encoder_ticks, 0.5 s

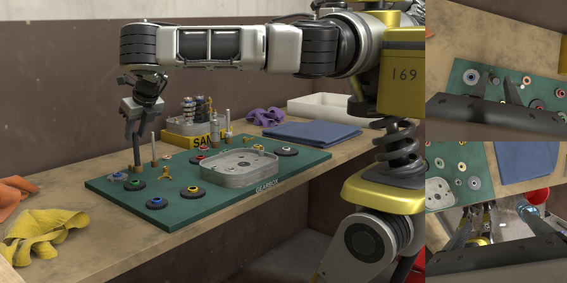R joints 123 72 -86 129 -59 110 -117, 280 -270 1139, 0 0 -100, 0 -100 0, 110. L joints 94 46 -108 88 -111 54 52, 595 252 932, 49 0 -87, 0 -100 0, 33. Torso joints 425. Base. Camera -356 856 1228, 69 -66 -28, -70 -72 -3
3448,2870,1065,3514,1380,3298,713,110,3114,2570,822,3054,789,2667,2640,33,425,0,0,2048

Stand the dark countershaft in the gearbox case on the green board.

3448,2870,1065,3515,1380,3298,713,110,3104,2570,819,3053,778,2657,2647,33,425,0,0,2048
